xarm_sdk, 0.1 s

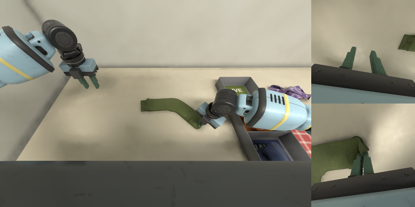R 428 -231 816, 8 8 -99, -74 -66 -12, 5. L 531 287 984, 1 0 -100, 1 -100 0, 36. Base. Head 0 54. Camera 165 0 1347, 59 0 -81, 0 -100 0
right.set_servo_cartesian([427.8, -231.3, 815.6, -173.3, 0.5, -48.3])
right.set_gripper_position(37)
left.set_servo_cartesian([530.8, 287.1, 983.7, -179.7, -0.4, 0.5])
left.set_gripper_position(280)
base.move(0.0, 0.0, 0.0)
head.move(0.0, 53.9)

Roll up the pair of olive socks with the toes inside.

right.set_servo_cartesian([430.2, -229.4, 823.1, -176.0, 0.5, -47.9])
right.set_gripper_position(52)
left.set_servo_cartesian([531.2, 287.0, 983.6, -179.7, -0.4, 0.5])
base.move(0.0, -0.1, 0.0)
